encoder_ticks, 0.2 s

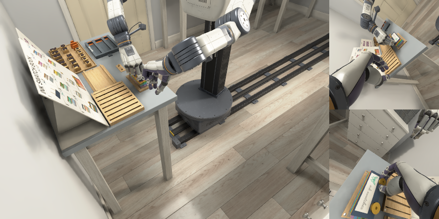R joints 86 16 -94 71 101 -50 -22, 616 52 869, 0 -1 -100, 31 95 -1, 17, tips 14 30 124, 23 63 125, 7 62 125, -10 41 58, -22 40 53. L joints 82 24 -34 26 86 -100 -106, 710 276 977, 27 -17 -95, 23 97 -11, 13, tips 15 -33 125, 24 -60 125, 7 -61 126, -10 -40 66, -21 -39 60. Torso joints 622. Base. Camera 1077 716 1467, -46 -51 -72, -69 72 -6
3026,2233,983,2860,3194,1483,1796,17,14,30,124,23,63,125,7,62,125,-10,41,58,-22,40,53,2983,2318,1657,2347,3023,905,841,13,15,-33,125,24,-60,125,7,-61,126,-10,-40,66,-21,-39,60,622,0,0,2048

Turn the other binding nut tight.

3082,2244,891,2956,3012,1561,2198,3,16,40,122,23,59,124,6,57,123,-10,41,57,-21,41,51,2980,2319,1658,2349,3023,906,841,14,15,-32,125,24,-60,125,7,-61,126,-10,-40,66,-21,-39,60,624,0,0,2048
